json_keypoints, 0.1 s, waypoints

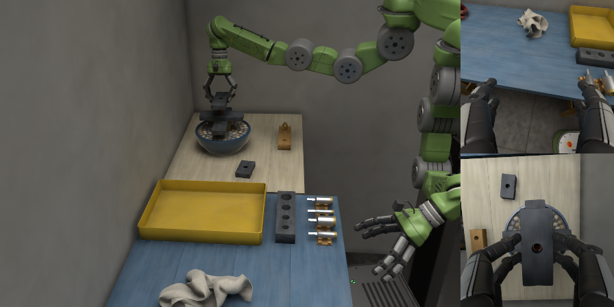R 654 -368 203, 5 24 -97, 98 -20 0, 48, tips 18 -32 146, 18 32 146, -18 31 146, -18 -32 146. L 330 397 101, 76 -3 -65, -4 -100 1, 126, tips 18 74 147, 18 -74 147, -18 -74 147, -18 74 147. Base. Camera 696 1179 856, -4 -86 -50, -100 7 -4
{"right": {"points": [648.4, -396.1, 319.4, 620.9, -360.9, 203.0, 687.1, -374.7, 202.8], "thumb": [18.4, -32.1, 145.9], "index": [18.4, 31.5, 146.1], "middle": [-18.4, 31.5, 145.8], "ring": [-18.4, -32.1, 145.8]}, "left": {"points": [238.1, 400.8, 178.3, 326.8, 323.6, 101.4, 332.4, 469.6, 100.1], "thumb": [18.4, 74.0, 146.6], "index": [18.4, -74.1, 146.5], "middle": [-18.4, -74.1, 146.5], "ring": [-18.4, 74.1, 146.5]}, "base": [0.0, 0.0, 0.000]}

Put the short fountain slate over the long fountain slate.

{"right": {"points": [645.4, -394.8, 297.3, 626.7, -362.3, 180.3, 678.2, -372.8, 181.0], "thumb": [18.4, -7.2, 138.2], "index": [18.4, -1.5, 134.1], "middle": [-18.4, -1.5, 133.8], "ring": [-18.4, 1.8, 133.8]}, "left": {"points": [237.4, 401.2, 178.2, 326.2, 323.9, 101.5, 331.8, 469.9, 100.1]}, "base": [-0.1, 0.2, 0.000]}
